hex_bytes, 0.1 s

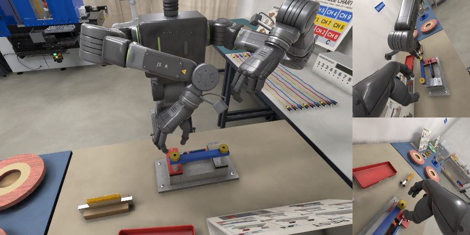R -20 431 399, 0 100 0, -91 0 -42, 44, tips 15 17 124, 24 76 125, 7 76 125, -10 41 66, -21 39 59. L 192 306 477, 0 100 1, 85 0 53, 44, tips 15 -17 124, 24 -76 125, 7 -76 125, -10 -40 66, -21 -39 60. Base. Camera 638, -2 63 78, 100 3 0

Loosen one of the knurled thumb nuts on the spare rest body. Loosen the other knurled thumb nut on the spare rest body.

8008008008008008008A98008008008008008008008008008008008008008008007B57618B1804819A2A8B6800800800800800800800800800800800800800800800800800800
